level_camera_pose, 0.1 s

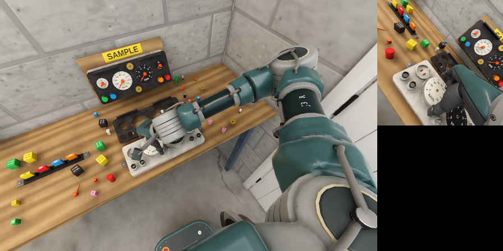R -139 543 294, -1 100 0, -77 0 64, 62, tips 15 -6 125, 15 99 126, 6 43 74, -10 40 64, -21 39 58. Base. Camera 598, 0 82 57, 100 0 0
R465636323499600500423500564062t500500500i500500500m500500500r500500500l500500500 B500500500

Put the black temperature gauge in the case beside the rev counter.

R465634323499600500423500563061i500499500r500500502l500500501
